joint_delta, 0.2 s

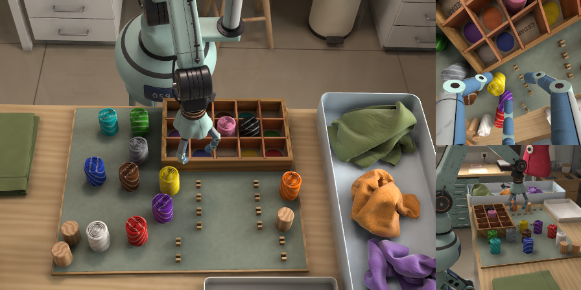R joints -9 9 112 -1 50 -18, 405 63 981, 0 0 -100, 89 46 0, 62, tips 0 -40 146, 34 20 146, -34 19 146. Torso joints 241. Base. Camera 1279 6 2206, -58 8 -81, 7 100 5

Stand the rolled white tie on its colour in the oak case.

R561536444508515465501t500500500i500500500m500500500
